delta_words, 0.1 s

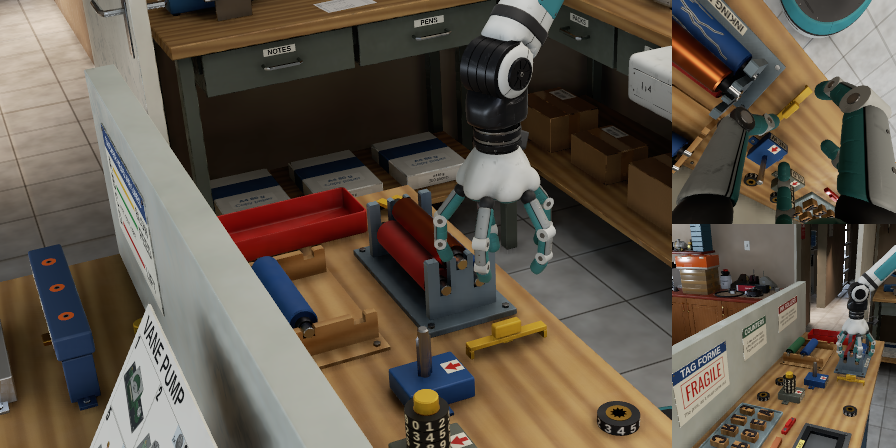R 156 707 1300, -1 100 0, 20 0 -98, 77, tips 0 -23 147, 64 -21 147, 34 47 147, -34 47 147, -64 -21 147. Base. Camera 844, -4 45 89, 100 8 0

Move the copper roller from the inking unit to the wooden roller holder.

R left 14 up 6 away 33 cw 16 open 1t500499500i500500500m500500500r500500500l501500500 B500500500
